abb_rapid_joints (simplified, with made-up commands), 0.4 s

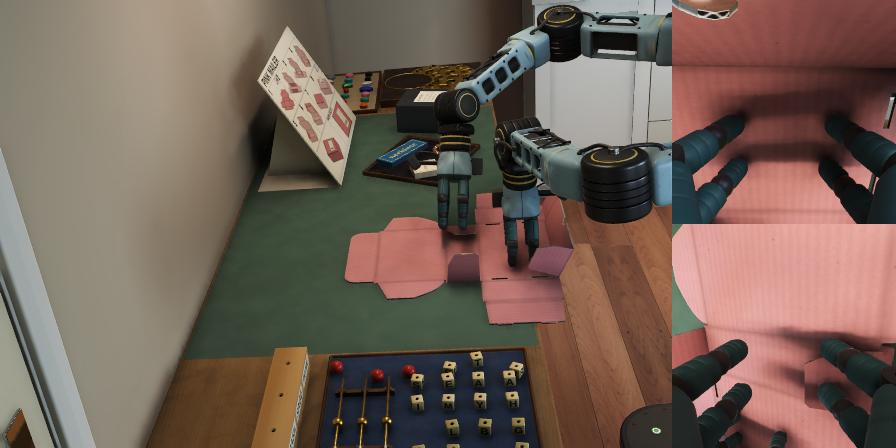R joints 94 33 -106 80 116 -52 132, 562 -55 845, 10 50 -86, -5 -86 -50, 50, tips 18 -33 131, 19 33 131, -19 34 131, -19 -33 131. L joints 87 19 -97 94 87 -82 -16, 442 14 817, 0 0 -100, 2 100 0, 55, tips 19 36 131, 19 -36 131, -19 -36 131, -19 35 131. Torso joints 606. Base. Camera 585 1425 1640, 12 -88 -46, -99 -7 -11
T_ROB_R: MoveAbsJ [93.7,32.6,-105.9,80.2,115.5,-52.1,131.9], v10, fine, tool0;
T_ROB_R: g_MoveTo 49.5;
T_ROB_R: Set_thumb [18.5,-32.7,130.9];
T_ROB_R: Set_index [18.6,33.0,131.3];
T_ROB_R: Set_middle [-18.6,33.6,131.0];
T_ROB_R: Set_ring [-18.6,-32.8,130.9];
T_ROB_L: MoveAbsJ [87.3,19.0,-96.7,94.1,86.7,-82.4,-15.9], v10, fine, tool0;
T_ROB_L: g_MoveTo 55.3;
T_ROB_L: Set_thumb [18.7,36.0,130.6];
T_ROB_L: Set_index [18.6,-35.5,131.0];
T_ROB_L: Set_middle [-18.6,-35.8,131.2];
T_ROB_L: Set_ring [-18.6,34.7,130.6];
Set_torso [605.6];
Set_base [0.0,0.0,0.0];

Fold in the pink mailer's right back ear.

T_ROB_R: MoveAbsJ [96.9,37.4,-106.7,82.1,118.5,-54.7,128.7], v80, fine, tool0;
T_ROB_R: Set_thumb [18.5,-32.9,130.9];
T_ROB_R: Set_index [18.6,33.2,130.9];
T_ROB_R: Set_middle [-18.6,35.0,131.2];
T_ROB_R: Set_ring [-18.6,-33.1,131.0];
T_ROB_L: MoveAbsJ [87.7,17.8,-98.7,93.0,86.8,-81.7,-15.6], v20, fine, tool0;
T_ROB_L: g_MoveTo 64.8;
T_ROB_L: Set_thumb [17.7,35.8,130.2];
T_ROB_L: Set_index [18.6,-44.7,131.9];
T_ROB_L: Set_middle [-18.6,-34.9,131.2];
T_ROB_L: Set_ring [-18.6,35.6,131.5];
